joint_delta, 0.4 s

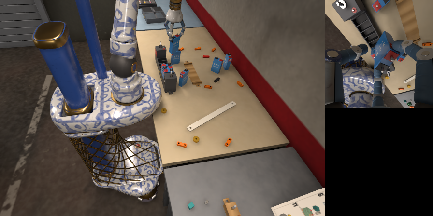R joints -54 14 -9 105 2 61 103, 347 306 1090, 1 1 -100, 53 -85 0, 55, tips 0 -31 145, 34 16 146, -34 16 146. Torso joints 586. Base. Camera 80 -659 1607, 15 64 -75, 98 -19 3

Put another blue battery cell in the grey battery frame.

R455439477610493460821485t500500500i491498498m509498498 B500500500
